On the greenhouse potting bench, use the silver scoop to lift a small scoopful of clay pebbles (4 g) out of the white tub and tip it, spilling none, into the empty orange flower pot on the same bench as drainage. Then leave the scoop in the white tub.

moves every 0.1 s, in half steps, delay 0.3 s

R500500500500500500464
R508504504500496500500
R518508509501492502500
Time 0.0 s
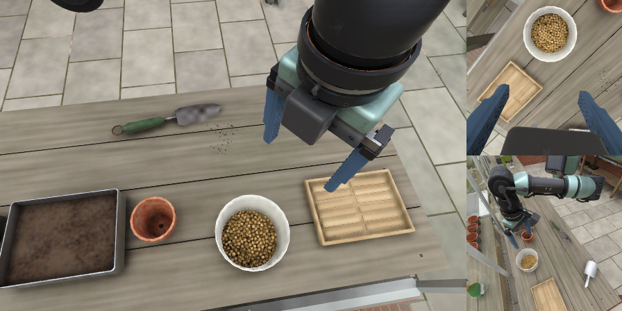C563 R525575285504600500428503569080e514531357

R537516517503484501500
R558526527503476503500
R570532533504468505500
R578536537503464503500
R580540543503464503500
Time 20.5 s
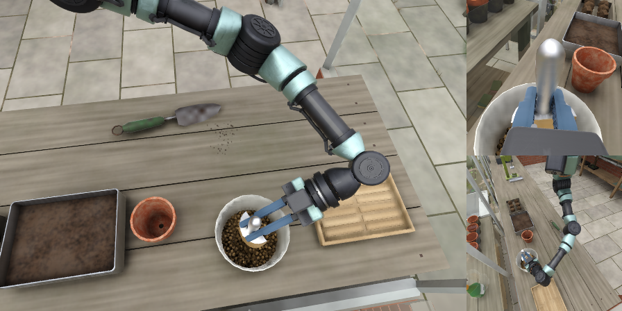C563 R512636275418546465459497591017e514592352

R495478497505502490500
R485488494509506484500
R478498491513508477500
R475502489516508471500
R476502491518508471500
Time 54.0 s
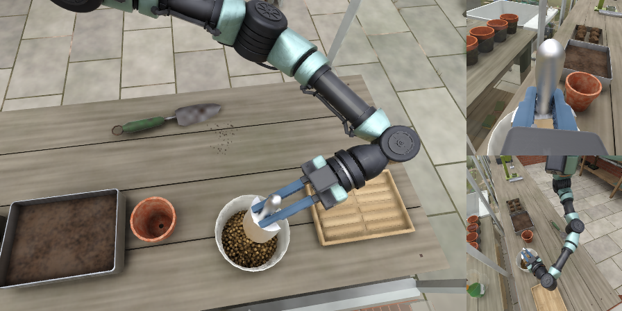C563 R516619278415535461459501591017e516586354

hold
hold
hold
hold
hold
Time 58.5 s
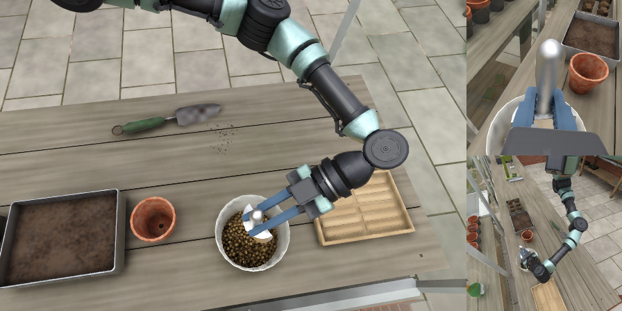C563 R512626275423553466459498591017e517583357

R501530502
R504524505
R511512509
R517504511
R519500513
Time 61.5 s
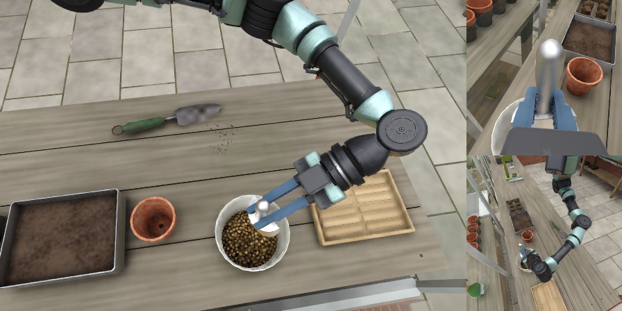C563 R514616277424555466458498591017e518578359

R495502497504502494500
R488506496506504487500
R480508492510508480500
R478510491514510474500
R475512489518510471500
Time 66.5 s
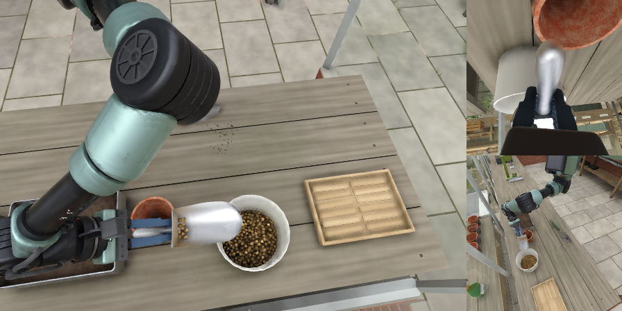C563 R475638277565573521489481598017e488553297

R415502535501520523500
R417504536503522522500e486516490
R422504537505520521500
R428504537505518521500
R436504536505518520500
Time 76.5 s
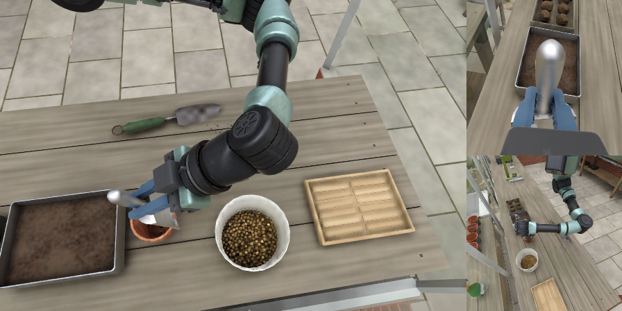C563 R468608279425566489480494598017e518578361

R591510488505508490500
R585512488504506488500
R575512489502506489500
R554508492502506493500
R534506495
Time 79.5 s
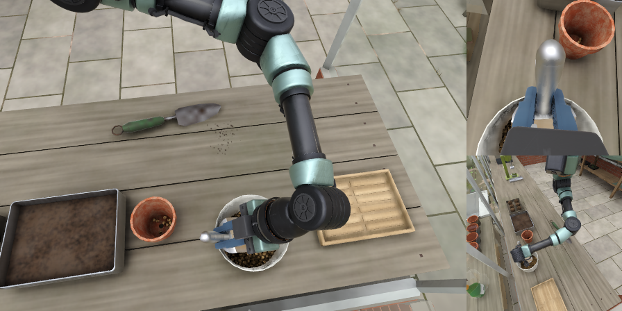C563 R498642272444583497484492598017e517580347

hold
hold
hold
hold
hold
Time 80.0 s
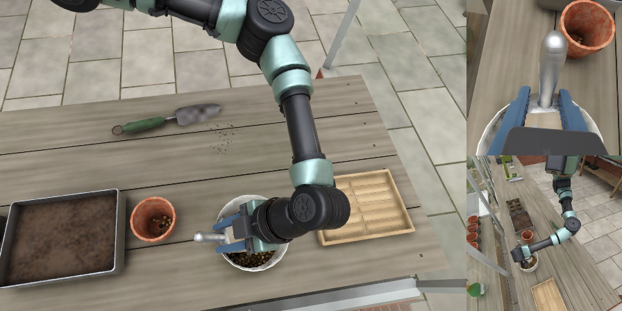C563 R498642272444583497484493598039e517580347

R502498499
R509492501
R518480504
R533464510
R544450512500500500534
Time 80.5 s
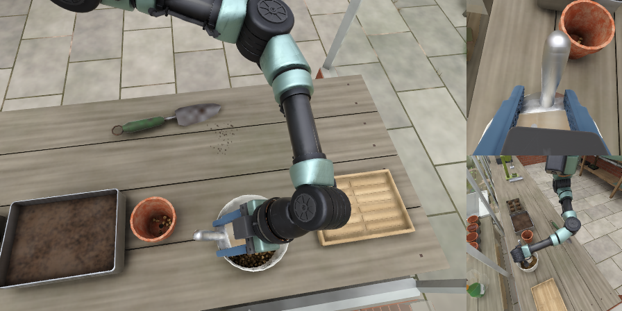C563 R499641272444583497484492598046e517580347

R546436510
R541428509
R530422507e504468494
R520420504
R513422500
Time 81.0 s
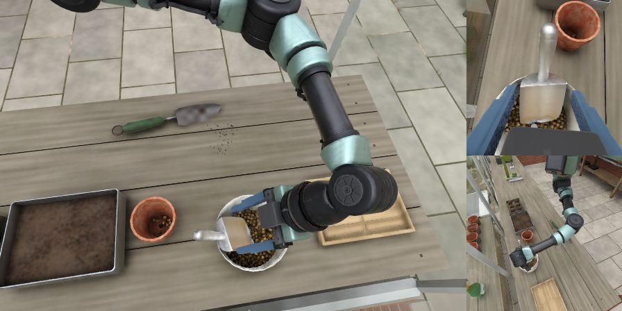C563 R509628275444583497484493598070e519573348

R511428501
R508446499
R504466501
R502484499
R500496500
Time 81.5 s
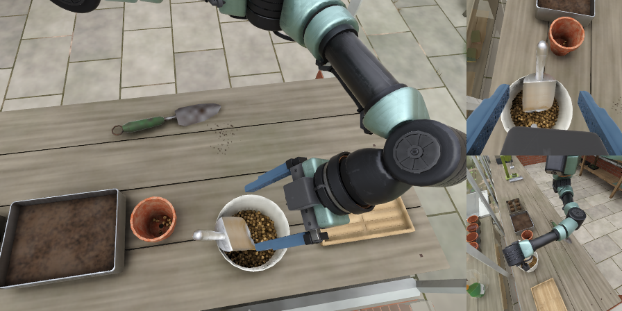C563 R514607276445583497484493598080e519563346

hold
hold
hold
hold
hold
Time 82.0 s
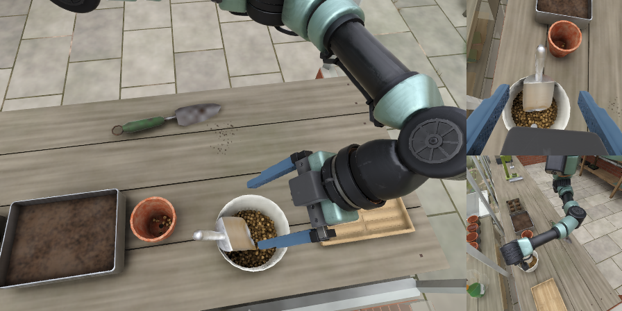C563 R514604276444583497484492598080e519561346

hold
hold
hold
hold
hold
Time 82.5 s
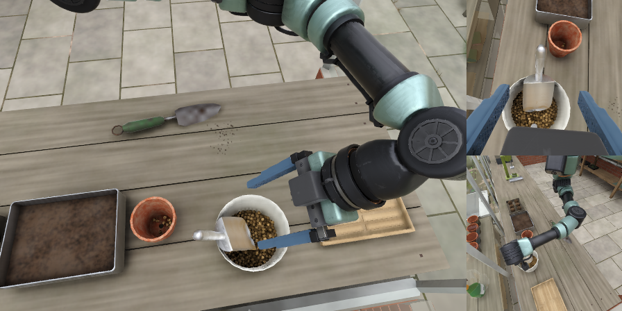C563 R514604276444583497484492598080e519561346

hold
hold
hold
hold
hold
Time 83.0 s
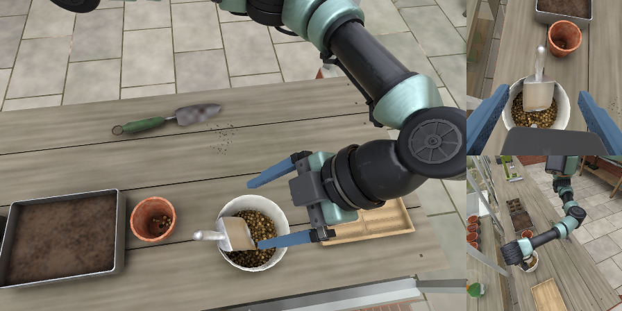C563 R514604276444583497484492598080e519561346

hold
hold
hold
hold
hold
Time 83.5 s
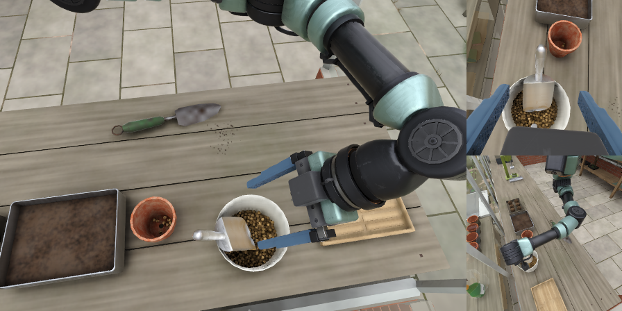C563 R514604276444583497484492598080e519561346

done
